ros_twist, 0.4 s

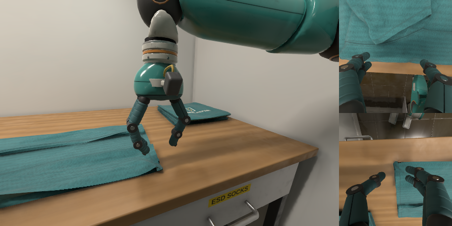R 415 21 64, -1 3 -100, -35 94 3, 43, tips 0 -31 145, 12 30 147, -12 30 147. L 270 467 70, -1 1 -100, 34 -94 -1, 110, tips 0 64 146, 12 -63 147, -12 -62 147. Base. Head 0 15. Camera 192 0 184, 97 0 -26, 0 -100 0

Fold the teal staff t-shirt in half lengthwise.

right_twist: {linear: {x: 0.000, y: 0.000, z: 0.000}, angular: {x: 0.00, y: 0.00, z: 0.00}}
right_gripper: {position: 0.043}
right_thumb: {thumb_x: 0.000, thumb_y: 0.000, thumb_z: 0.000}
right_index: {index_x: 0.000, index_y: 0.000, index_z: 0.000}
right_middle: {middle_x: 0.000, middle_y: 0.000, middle_z: 0.000}
left_twist: {linear: {x: 0.025, y: -0.007, z: 0.014}, angular: {x: 0.00, y: 0.00, z: 0.00}}
left_gripper: {position: 0.097}
left_thumb: {thumb_x: 0.000, thumb_y: -0.020, thumb_z: 0.003}
left_index: {index_x: 0.000, index_y: 0.019, index_z: 0.002}
left_middle: {middle_x: 0.000, middle_y: 0.019, middle_z: 0.002}
cmd_vel: {linear: {x: 0.000, y: 0.000}, angular: {z: 0.000}}
head: {pan: 0.00, tilt: 0.00}
